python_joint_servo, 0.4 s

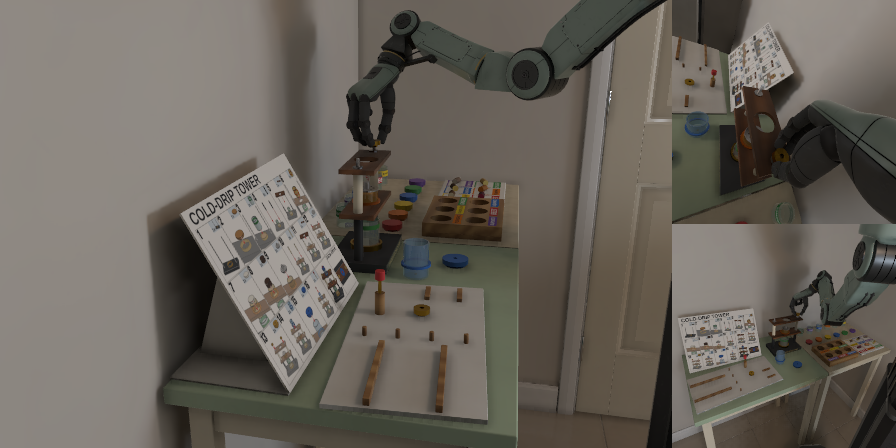R joints 65 39 71 37 -102 -69, 447 -505 254, -2 3 -100, 96 26 -1, 21, tips 18 36 148, 31 75 150, 9 76 150, -14 52 67. Torso joints 781. Base. Camera 1053 879 529, -33 -89 -30, -94 35 -1
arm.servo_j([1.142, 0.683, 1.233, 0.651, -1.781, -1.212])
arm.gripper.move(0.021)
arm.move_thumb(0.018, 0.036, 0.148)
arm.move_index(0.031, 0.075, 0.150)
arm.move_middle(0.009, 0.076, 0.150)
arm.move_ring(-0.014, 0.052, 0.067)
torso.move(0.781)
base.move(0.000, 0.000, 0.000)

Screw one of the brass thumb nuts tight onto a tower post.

arm.servo_j([1.143, 0.678, 1.229, 0.650, -1.774, -1.219])
arm.gripper.move(0.006)
arm.move_thumb(0.019, 0.045, 0.146)
arm.move_index(0.030, 0.070, 0.149)
arm.move_middle(0.009, 0.071, 0.148)
